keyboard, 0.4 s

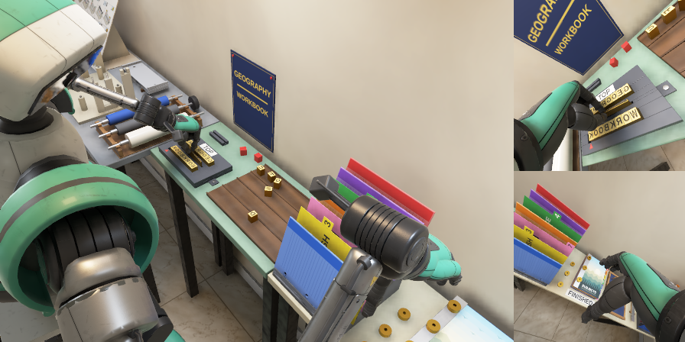R 197 492 337, 0 100 0, 82 0 58, 96, tips 15 -12 123, 21 106 124, 4 106 125, -13 107 122, -28 104 102. L -200 735 984, -6 99 16, -74 6 -67, 0, tips 16 -41 124, 18 -54 126, 7 -45 63, -11 -43 56, -22 -42 51. Base. Camera 1585, 0 64 77, 100 0 0

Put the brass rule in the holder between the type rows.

L> d2 f3 s2
